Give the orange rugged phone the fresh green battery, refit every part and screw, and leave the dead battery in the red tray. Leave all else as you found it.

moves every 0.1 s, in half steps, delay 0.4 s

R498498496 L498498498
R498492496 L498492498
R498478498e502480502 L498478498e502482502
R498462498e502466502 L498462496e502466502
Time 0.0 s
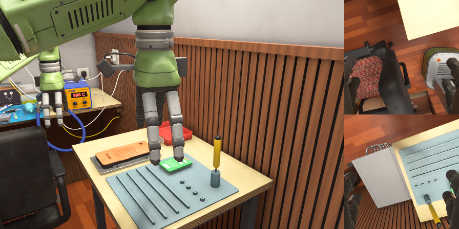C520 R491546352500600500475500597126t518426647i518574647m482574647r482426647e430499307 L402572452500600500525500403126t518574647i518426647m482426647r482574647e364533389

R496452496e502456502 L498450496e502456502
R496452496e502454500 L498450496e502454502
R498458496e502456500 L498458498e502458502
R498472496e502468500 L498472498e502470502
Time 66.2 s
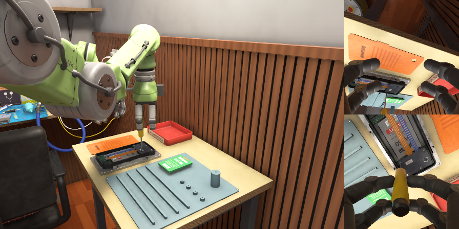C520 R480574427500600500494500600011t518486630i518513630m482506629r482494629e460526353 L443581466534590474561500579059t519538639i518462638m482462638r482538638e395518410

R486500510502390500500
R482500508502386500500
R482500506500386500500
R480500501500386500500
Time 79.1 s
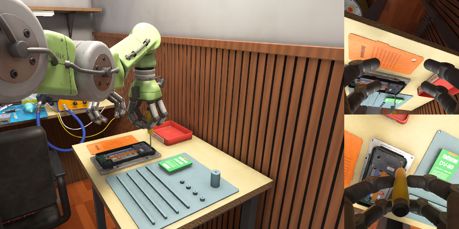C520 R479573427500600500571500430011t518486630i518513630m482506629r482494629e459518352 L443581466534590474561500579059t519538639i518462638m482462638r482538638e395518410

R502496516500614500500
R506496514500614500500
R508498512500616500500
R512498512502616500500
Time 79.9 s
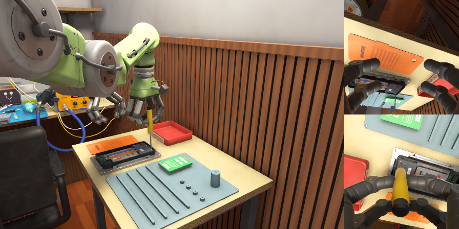C520 R478573434499600500428499430011t518486630i518513630m482506629r482494629e460517359 L443581466534590474561500579059t519538639i518462638m482462638r482538638e395518410

R520498493500616500500
R518498488500616500500
R516498486502616500500
R512498482500616500500
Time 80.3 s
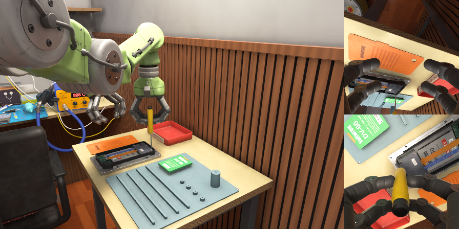C520 R482573435500600500400500507011t518486630i518513630m482506629r482494629e462517361 L443581466534590474561500579059t519538639i518462638m482462638r482538638e395518410

R511496480500612500500
R507496480500594500500
R502498484500572500500
R500498490500540500500
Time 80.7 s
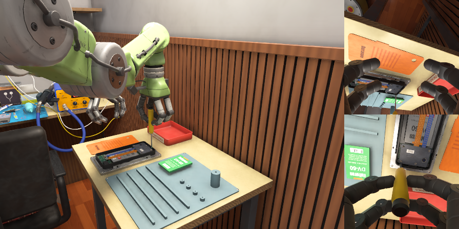C520 R486573434500600500440500580011t518486630i518513630m482506629r482494629e464518360 L443581466534590474561500579059t519538639i518462638m482462638r482538638e395518410

hold
hold
hold
R500498498500500500500
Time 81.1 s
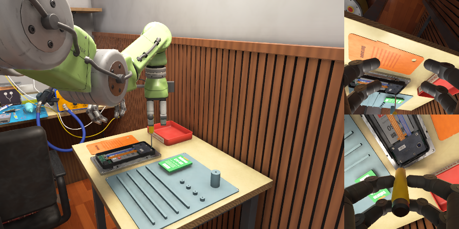C520 R487572431500600500500500600011t518486630i518513630m482506629r482494629e464521357 L443581466534590474561500579059t519538639i518462638m482462638r482538638e395518410

hold
hold
hold
R498502496
R496504496
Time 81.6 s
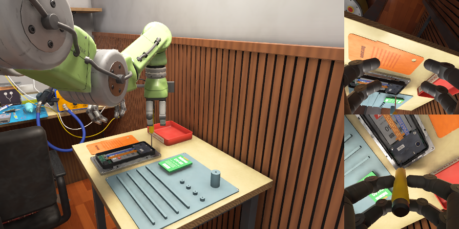C520 R487572431500600500500500600011t518486630i518513630m482506629r482494629e464521358 L443581466534590474561500579059t519538639i518462638m482462638r482538638e395518410

R496504498
R498504498
R500504496
R500504496
hold
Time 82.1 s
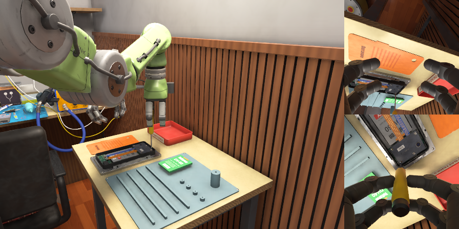C520 R487573431500600500500500600011t518486630i518513630m482506629r482494629e464521358 L443581466534590474561500579059t519538639i518462638m482462638r482538638e395518410

hold
R496500500500474500500
R494500506500444500500
R492500510500414500500
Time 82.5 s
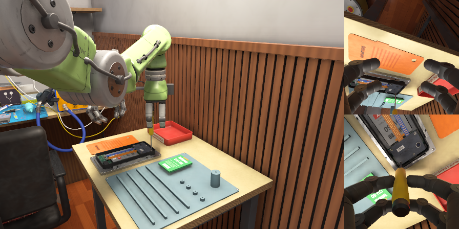C520 R487574431500600500500500600011t518486630i518513630m482506629r482494629e464521357 L443581466534590474561500579059t519538639i518462638m482462638r482538638e395518410

R490500512500394500500
R488500510502384500500
R486500508502382500500
R484500504500382500500
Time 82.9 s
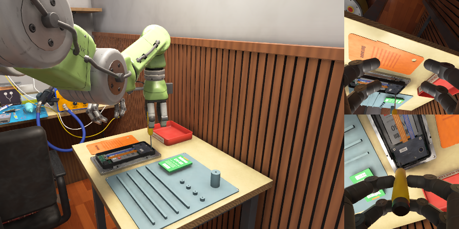C520 R486574432500600500464500593011t518486630i518513630m482506629r482494629e464520359 L443581466534590474561500579059t519538639i518462638m482462638r482538638e395518410

R480500501500384500500
R480500497500384500500
R482500494500382500500
R482500490502382500500
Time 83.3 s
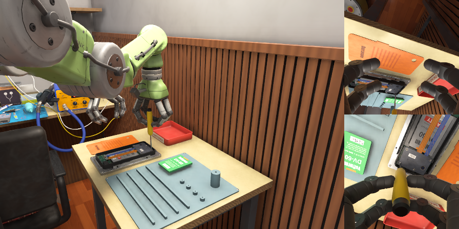C520 R484574435500600500410500544011t518486630i518513630m482506629r482494629e463518360 L443581466534590474561500579059t519538639i518462638m482462638r482538638e395518410

R484500486502382500500
R486500482500382500500
R491500480500382500500
R495500480500382500500
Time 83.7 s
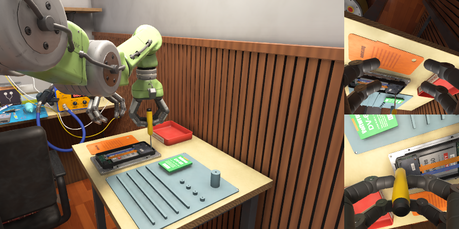C520 R480574435500600500408500460011t518486630i518513630m482506629r482494629e461517360 L443581466534590474561500579059t519538639i518462638m482462638r482538638e395518410

R499500478500382500500
R503500478500382500500
R507500478500382500500
R510500482500384500500
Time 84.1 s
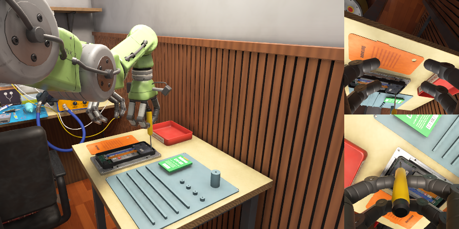C520 R477574431500600500471500404011t518486630i518513630m482506629r482494629e459519357 L443581466534590474561500579059t519538639i518462638m482462638r482538638e395518410

R514500484500382500500
R516500488500382500500
R516500490498386500500
R514500494498404500500
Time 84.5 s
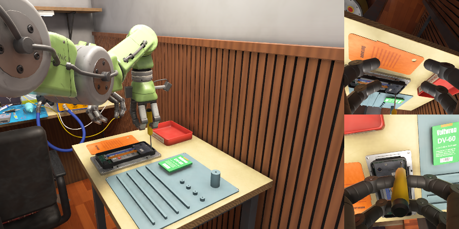C520 R478574428500600500554500416011t518486630i518513630m482506629r482494629e459519353 L443581466534590474561500579059t519538639i518462638m482462638r482538638e395518410

R510500496500430502500
R504496496500470502500
R500494496500504500500
R498492498
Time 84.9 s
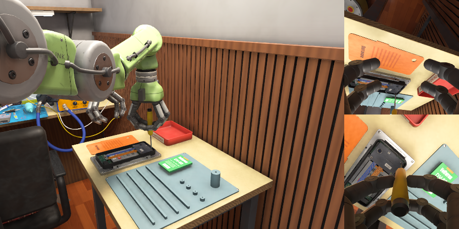C520 R481574426501600500599499483011t518486630i518513630m482506629r482494629e460517352 L443581466534590474561500579059t519538639i518462638m482462638r482538638e395518410

R496492498500510500500
R494494498500528500500
R490496498500554500500
R486496500500582500500
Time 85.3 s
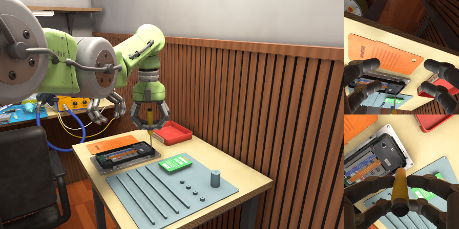C520 R482574426500600500600500501011t518486630i518513630m482506629r482494629e461516352 L443581466534590474561500579059t519538639i518462638m482462638r482538638e395518410

R482498504500602500500
R484498508502612498500
R486496510500616498500
R488498512500616500500
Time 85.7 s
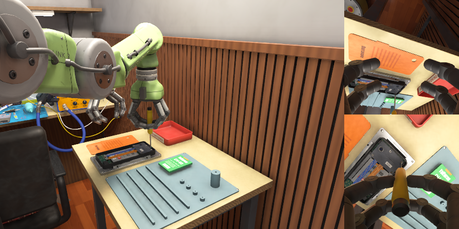C520 R481573426500600499596500473011t518486630i518513630m482506629r482494629e460516352 L443581466534590474561500579059t519538639i518462638m482462638r482538638e395518410

R492498516502616500500
R498498516502614500500
R502496516500614500500
R506496516500616500500
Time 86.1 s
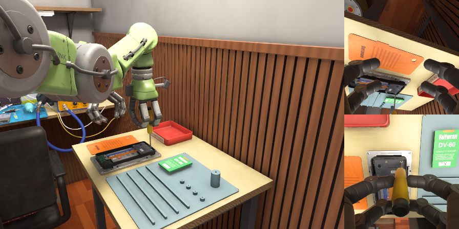C520 R477573429500600499536499407011t518486630i518513630m482506629r482494629e459519354 L443581466534590474561500579059t519538639i518462638m482462638r482538638e395518410

R508498514500616500500
R512498510502616500500
R516498508502616500500
R518498504500614500500
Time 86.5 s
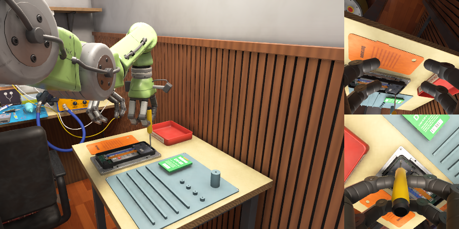C520 R477573432500600500464500407011t518486630i518513630m482506629r482494629e459518357 L443581466534590474561500579059t519538639i518462638m482462638r482538638e395518410

R520496503500614500500
R520496499500616500500
R518498494500616500500
R518498488500616500500
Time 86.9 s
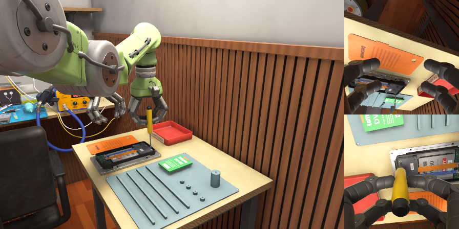C520 R480573435500600500406500466011t518486630i518513630m482506629r482494629e461518360 L443581466534590474561500579059t519538639i518462638m482462638r482538638e395518410

R516498484500616500500
R515496480500616500500
R511498480500612500500
R506498482500592500500
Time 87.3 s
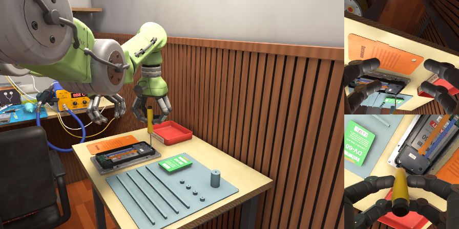C520 R484573435500600500412500548011t518486630i518513630m482506629r482494629e463517361 L443581466534590474561500579059t519538639i518462638m482462638r482538638e395518410

R502498484500570500500
R500498490500540500500
hold
hold
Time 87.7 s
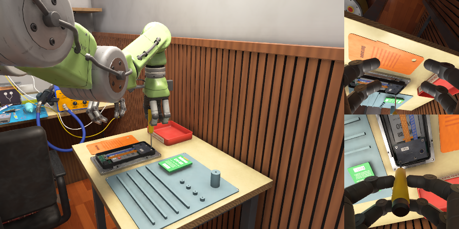C520 R487572432500600500476500597011t518486630i518513630m482506629r482494629e464520359 L443581466534590474561500579059t519538639i518462638m482462638r482538638e395518410

R500498496
hold
hold
hold
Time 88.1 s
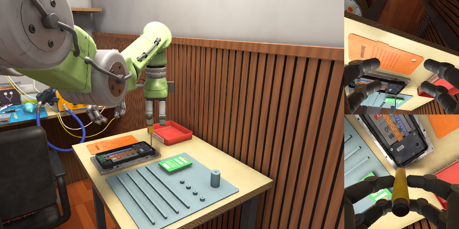C520 R487572431500600500500500600011t518486630i518513630m482506629r482494629e464521358 L443581466534590474561500579059t519538639i518462638m482462638r482538638e395518410

R498502496
R498504496
R498504496
R500504496
R500504496
R500504498
hold
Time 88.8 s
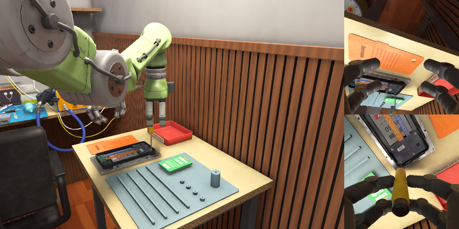C520 R487573431500600500500500600011t518486630i518513630m482506629r482494629e464521357 L443581466534590474561500579059t519538639i518462638m482462638r482538638e395518410

hold
hold
R500496496
R500492496
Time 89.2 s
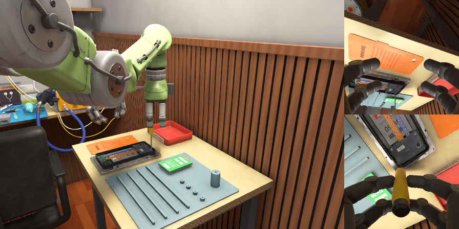C520 R487574431500600500500500600011t518486630i518513630m482506629r482494629e464521357 L443581466534590474561500579059t519538639i518462638m482462638r482538638e395518410

R500490496
R500490496
hold
hold
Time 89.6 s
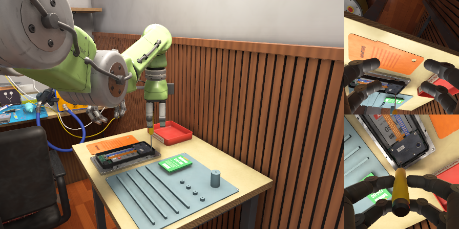C520 R487574431500600500500500600011t518486630i518513630m482506629r482494629e464521357 L443581466534590474561500579059t519538639i518462638m482462638r482538638e395518410

hold
hold
hold
hold
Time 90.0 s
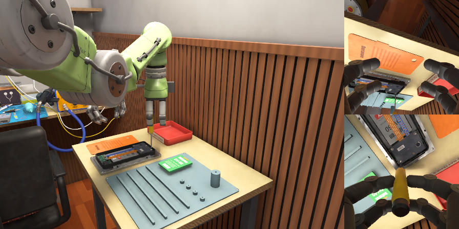C520 R487572431500600500500500600011t518486630i518513630m482506629r482494629e464521357 L443581466534590474561500579059t519538639i518462638m482462638r482538638e395518410

hold
R498500498
R498504498
R498506496
R498504496500502500500
R500504496
R500504498
hold
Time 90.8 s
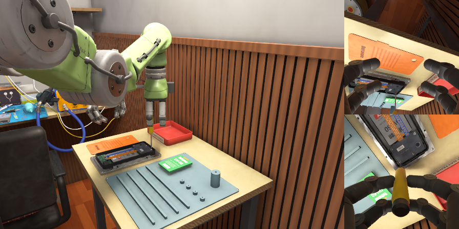C520 R487573431500600500500500600011t518486630i518513630m482506629r482494629e464521358 L443581466534590474561500579059t519538639i518462638m482462638r482538638e395518410

hold
hold
R498500500500472500500
R494500504500442500500
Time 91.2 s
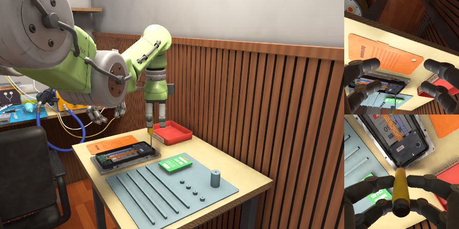C520 R487574431500600500501500600011t518486630i518513630m482506629r482494629e464521357 L443581466534590474561500579059t519538639i518462638m482462638r482538638e395518410

R492500508500414498500
R490500510500394498500
R488500510500384500500
R484500510500382500500
R484500506500382500500
